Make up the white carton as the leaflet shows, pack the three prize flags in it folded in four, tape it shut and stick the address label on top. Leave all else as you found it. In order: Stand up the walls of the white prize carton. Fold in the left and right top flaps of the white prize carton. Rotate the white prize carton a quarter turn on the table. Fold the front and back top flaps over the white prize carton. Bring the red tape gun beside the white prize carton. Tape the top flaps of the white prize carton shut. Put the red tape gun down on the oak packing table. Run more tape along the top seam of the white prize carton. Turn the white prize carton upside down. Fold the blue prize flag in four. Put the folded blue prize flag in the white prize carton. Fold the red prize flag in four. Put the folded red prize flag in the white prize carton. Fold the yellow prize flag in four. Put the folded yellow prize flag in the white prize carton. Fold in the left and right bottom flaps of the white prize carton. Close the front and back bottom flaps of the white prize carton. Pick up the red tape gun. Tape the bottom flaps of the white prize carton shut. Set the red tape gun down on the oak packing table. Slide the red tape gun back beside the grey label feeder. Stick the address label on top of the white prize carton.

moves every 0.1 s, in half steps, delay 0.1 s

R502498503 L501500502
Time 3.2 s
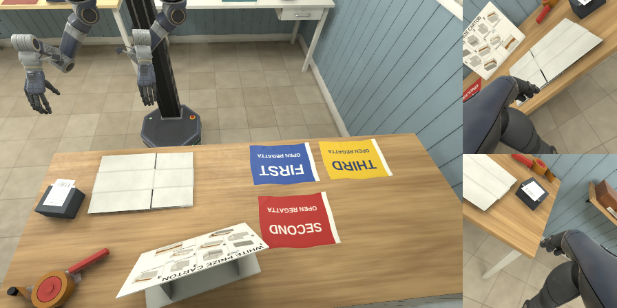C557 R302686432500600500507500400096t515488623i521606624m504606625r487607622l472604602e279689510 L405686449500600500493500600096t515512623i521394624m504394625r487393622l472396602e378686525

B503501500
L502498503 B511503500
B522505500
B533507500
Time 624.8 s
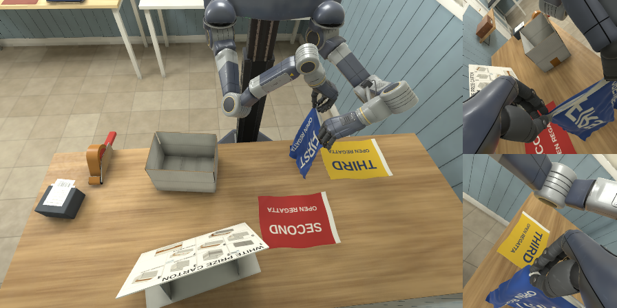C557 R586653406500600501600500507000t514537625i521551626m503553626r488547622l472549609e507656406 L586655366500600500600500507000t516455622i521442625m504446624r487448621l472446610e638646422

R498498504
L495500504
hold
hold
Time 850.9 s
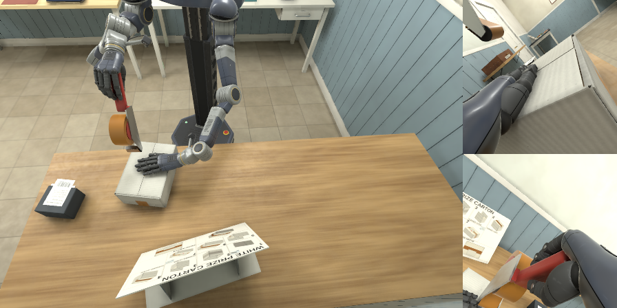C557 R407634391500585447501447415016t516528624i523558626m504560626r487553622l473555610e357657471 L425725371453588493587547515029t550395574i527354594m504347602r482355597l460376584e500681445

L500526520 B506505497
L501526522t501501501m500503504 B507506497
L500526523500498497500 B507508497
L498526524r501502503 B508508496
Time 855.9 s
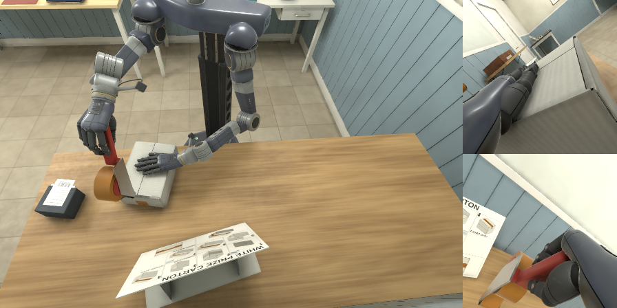C557 R412640338496592460491460409016t515528624i520558626m504559626r487553622l473555610e376653431 L425725371452588493586548515029t552395574i527354594m505348603r483355598l460376584e525705431

R501522459513500500500 Lr499502502
R501528462514500499500
R500534470512500499500 Lt500500501m499501501
R499538478510500500500
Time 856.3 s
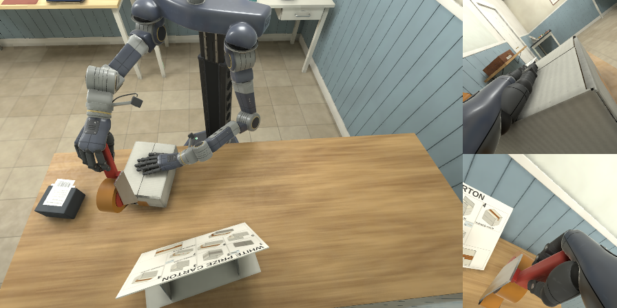C557 R412646329496596472491472405016t515528624i520558626m504559626r487553622l473555610e382648426 L425725371453588493586548515029t551395573i527354594m505347603r483355598l460376584e525705431

R498542481510500500500
R498544481509500498500 Lt500501501r499502502
R498546484509500498500t504533487m501493497e511498494 Lt499501501
R499546488510500500500 Lm500501501
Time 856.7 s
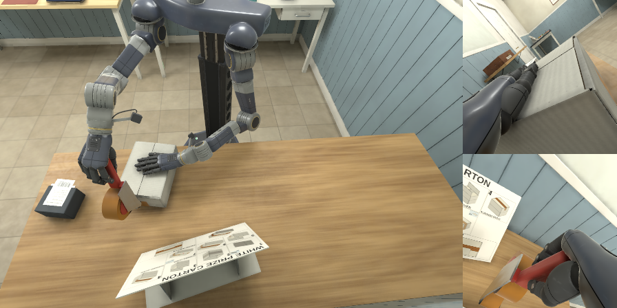C557 R412657325497598480491480402016t515528624i520558626m504559626r487553622l473555610e386648424 L425725371453588493586548515029t551395574i527354594m504347602r482355598l460376584e525705431

R499544496507500500500
R501542502504500499500 Lr500501502
R500524503507500500500
R499504506512500499500
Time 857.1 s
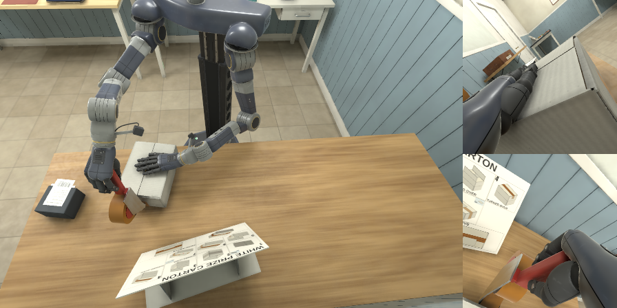C557 R411667324498599488491488401016t515528624i520558626m504560626r487553622l473555610e389649424 L425725371453588493586548515029t550395574i527354594m505347602r482355597l460376584e525705430

R501494504514500499500 Lr500501501
R501496504514500499500 Lt501501502
R502496506514500499500 Lr499501500
R500496507514500499500 Lt500501502
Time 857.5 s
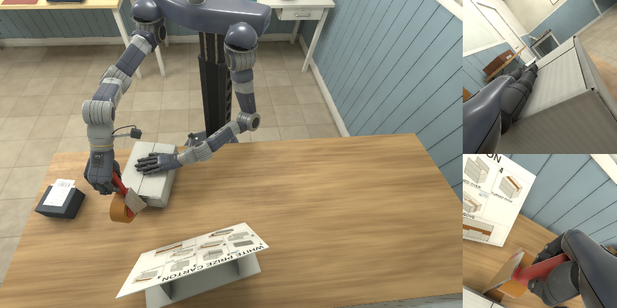C557 R411667324498600497491497400016t515529624i520560626m504561626r487553622l473555610e392645422 L425725371453588493586548516029t551395574i527354594m505347602r483355597l460376584e525705430

R500498510516500498500t503530488i499470485m500490496 Lm499500501r499502501
R500498513519500498500
R501500512516500498500 Lt499500501
Rt503527489m501487495 Lm500501500r500500501
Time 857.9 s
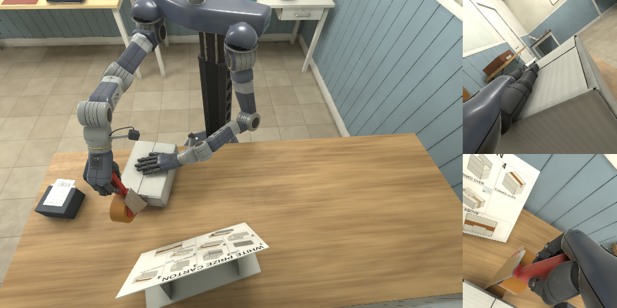C557 R412667324499600504491504400017t515531623i521562627m503563627r487553622l473555610e395641420 L425725371453588493586548515030t552395574i527354594m504346602r482356597l460376584e525705431

Lm500503503
Lm500501501r500501502
Lm500500499r500502502
L500510500
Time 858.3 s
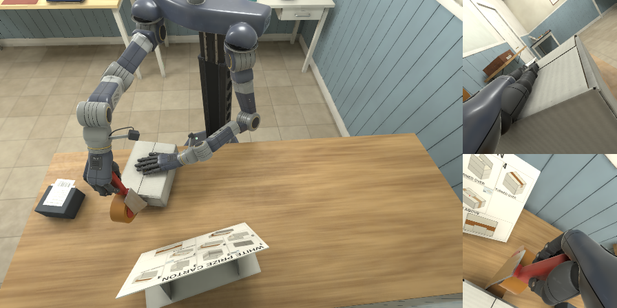C557 R412667324499600504492504400017t515531623i521562627m503563627r487553622l473555610e396640420 L425725371453588493586548515030t553395574i527354594m504347602r482355597l460376584e525705431

R500498513 L500514500
R499490516509502498500 L501514502
R497480520507502500500 L501514502
R497476525503500500500 Lm500500501
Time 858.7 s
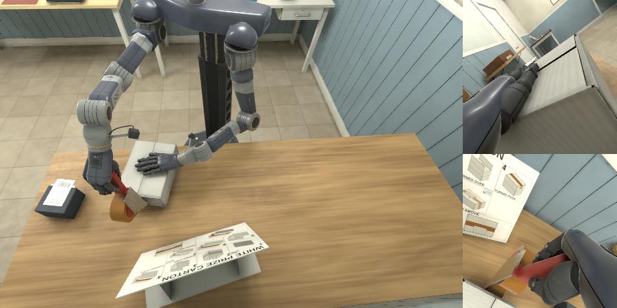C557 R412665324499600503491503400017t515531623i521562627m503563627r487553622l473555610e395640420 L425725371453588493586548516030t553395574i527354594m504347601r482355597l460376584e525705431

R497474530502500499500t502526490m501487494 Lm500499500
R500472533500502500500 Lm500500501r500502503
R501474537498502501500
R499478541496500501500
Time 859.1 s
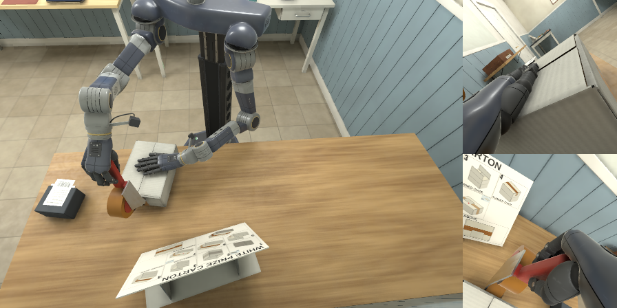C557 R412658330498600493491493401017t515531623i521562627m504563626r487553622l473555610e388645423 L425725371453588493587548516030t552395574i527354594m504346601r482355597l460376584e525705431

R500480546493500500500 Lm500500499
R500484550491502502500e466518518
R503490553488502501500 Lm500501501
R502500559486500501500
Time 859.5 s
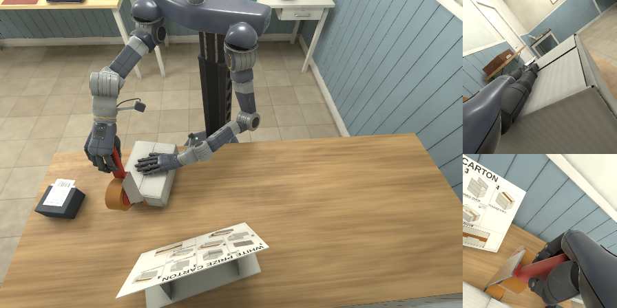C557 R412655337497598480491480402017t515531624i521562627m504563626r487553622l473555610e381651428 L425725371453588493587547516030t552395574i527354594m504346600r482355597l460376584e525705431

R503508563481500502500
R504514568477500503500 Lr501503502
R505518572477500503500
R505522572476500501500
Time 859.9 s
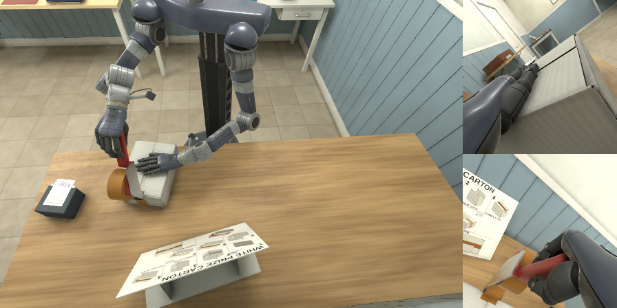C557 R413656350495591460492459409017t515531624i521562627m504562626r487553622l473555610e373665438 L425725371453588493587548516030t552395574i527354594m504346601r482355597l460376584e525705431

R506526571474500502500e488568567 Lr500502502
R507528568477500503500 Lr500501502
R507530565481500502500 Lm501501501
R506530561486500501500 Lr500502503
